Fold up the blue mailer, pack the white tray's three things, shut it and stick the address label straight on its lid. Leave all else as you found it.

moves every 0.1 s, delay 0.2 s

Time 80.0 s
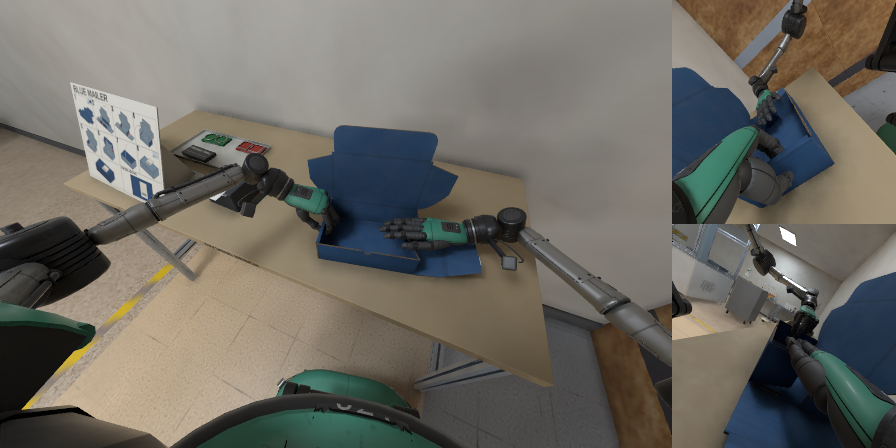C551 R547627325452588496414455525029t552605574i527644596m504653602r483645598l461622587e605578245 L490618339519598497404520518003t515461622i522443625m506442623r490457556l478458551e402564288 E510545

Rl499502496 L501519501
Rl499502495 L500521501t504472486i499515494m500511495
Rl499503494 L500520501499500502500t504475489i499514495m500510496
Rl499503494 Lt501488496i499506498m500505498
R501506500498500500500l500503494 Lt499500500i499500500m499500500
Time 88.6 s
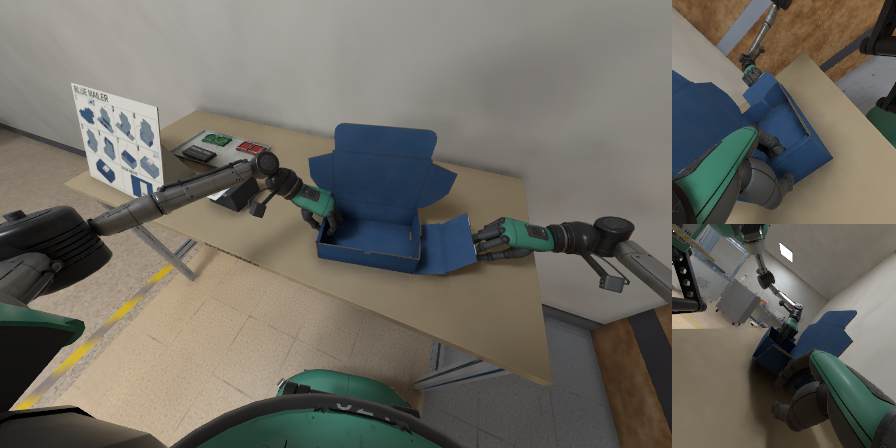C551 R582616319446583513419445519018t515530624i524563625m506563625r490540566l479539560e615571234 L491619340512599502403511519008t515464621i522440624m505441623r490458556l478458551e403563290 E510545

R483490506t500496500i500504500m501506500 Lt501490497
R483487506t500498500i500502500
R483485506t500496500i500504500m500506500
R483485506i500502500m500504500
R481487506500500501500t500495500i500505500m500507500 Lr500501503
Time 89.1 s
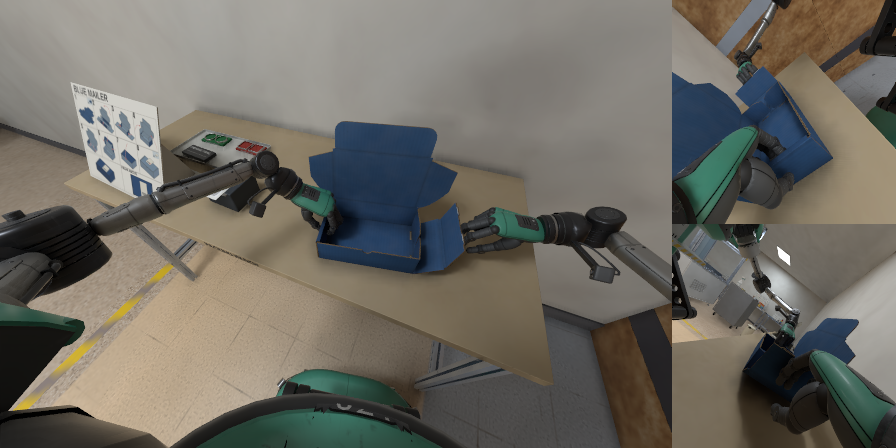C551 R573610321445583513420444519027t515526624i524568625m507570625r490540566l479539560e615570234 L491619340512599502403511519008t515463621i522440624m505441623r489457556l478458551e403563290 E510545

R481489506m500506500
R486494505
Rm500503501
R499501503
Rm500501501
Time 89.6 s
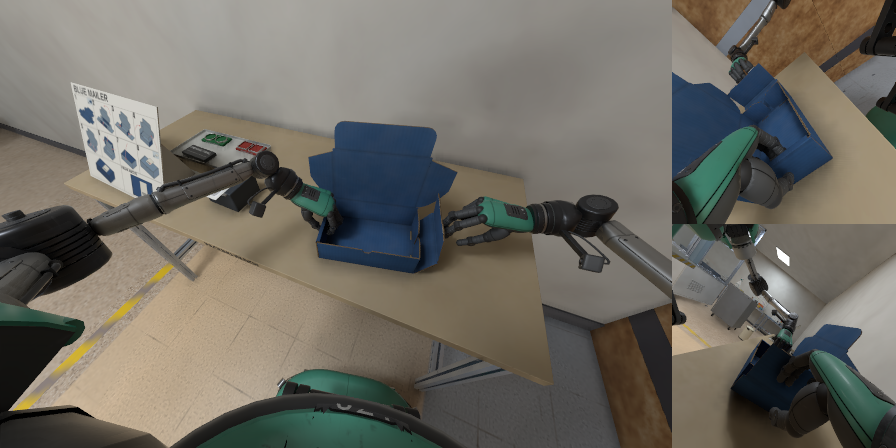C551 R566605323444582513420443518038t514522624i524572625m507576625r490540566l479539560e615570234 L491619340512599502403511519008t515463621i522440624m505441623r489457556l478458551e403563290 E510545

Rm499500500 Lt500491497r501501503
R496501503t501497500i500502500m499502500
R488499505
R480498506t500496500i500504500m500504500
R477499507t500497500m500504500e497501505
R476502507t500495500i500505500m500506500
